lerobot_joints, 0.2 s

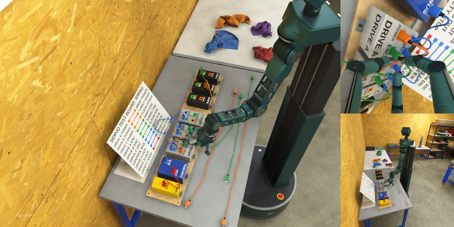R joints -17 13 96 -4 -104 47, 531 49 131, 61 -36 -70, 59 -38 71, 32, tips 0 -24 152, 21 12 153, -21 12 152. Torso joints 806. Base. Camera 752 969 1556, -8 -62 -78, -98 20 -5
{"j1.pos": -16.8, "j2.pos": 12.5, "j3.pos": 95.7, "j4.pos": -3.6, "j5.pos": -104.1, "j6.pos": 47.5, "grip.pos": 22, "thumb_x.pos": 0.0, "thumb_y.pos": -24.1, "thumb_z.pos": 152.2, "index_x.pos": 21.1, "index_y.pos": 12.2, "index_z.pos": 152.6, "middle_x.pos": -20.8, "middle_y.pos": 12.0, "middle_z.pos": 152.4, "t1.pos": 805.6, "forward.pos": 0.0, "left.pos": 0.0, "turn_left.pos": 0.0}

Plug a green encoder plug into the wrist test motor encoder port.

{"j1.pos": -14.6, "j2.pos": 9.4, "j3.pos": 101.5, "j4.pos": 0.2, "j5.pos": -104.5, "j6.pos": 50.7, "grip.pos": 21, "thumb_x.pos": 0.0, "thumb_y.pos": -23.6, "thumb_z.pos": 152.4, "index_x.pos": 21.1, "index_y.pos": 12.3, "index_z.pos": 152.2, "middle_x.pos": -21.0, "middle_y.pos": 12.1, "middle_z.pos": 152.6, "t1.pos": 805.6, "forward.pos": 0.0, "left.pos": 0.0, "turn_left.pos": 0.0}
